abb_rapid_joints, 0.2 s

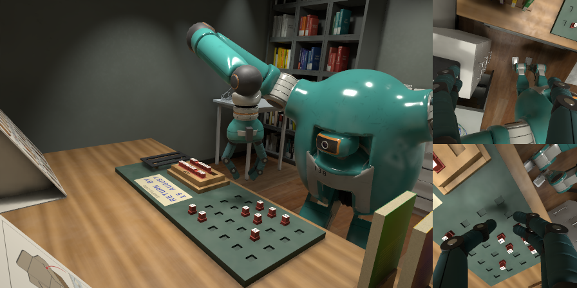R joints 148 69 -113 120 -64 69 111, 420 -149 96, -7 1 -100, -73 68 6, 24, tips 0 -21 145, 12 20 147, -12 20 147. L joints 150 97 -72 118 -46 115 -26, 329 277 321, 0 -1 -100, -1 -100 1, 126, tips 0 75 145, 12 -74 147, -12 -74 147. Torso joints 366. Base. Camera 1002 219 376, -75 -60 -29, -63 77 4
T_ROB_R: MoveAbsJ [147.7,69.1,-113.3,120.1,-63.6,68.8,111.1], vmax, fine, tool0;
T_ROB_R: g_MoveTo 24.3;
T_ROB_R: Set_thumb [0.0,-21.4,145.4];
T_ROB_R: Set_index [11.5,20.1,146.6];
T_ROB_R: Set_middle [-11.5,19.9,146.5];
T_ROB_L: MoveAbsJ [150.2,96.5,-72.5,118.1,-46.3,114.9,-25.5], vmax, fine, tool0;
T_ROB_L: g_MoveTo 126.1;
T_ROB_L: Set_thumb [0.0,75.1,145.4];
T_ROB_L: Set_index [11.5,-74.0,146.5];
T_ROB_L: Set_middle [-11.5,-74.1,146.5];
Set_torso [366.2];
Set_base [0.0,0.0,0.0];

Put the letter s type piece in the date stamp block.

T_ROB_R: MoveAbsJ [146.4,60.6,-110.5,115.4,-62.1,67.4,114.5], vmax, fine, tool0;
T_ROB_R: Set_thumb [0.0,-21.5,145.5];
T_ROB_R: Set_index [11.5,20.3,147.1];
T_ROB_R: Set_middle [-11.5,20.0,146.5];
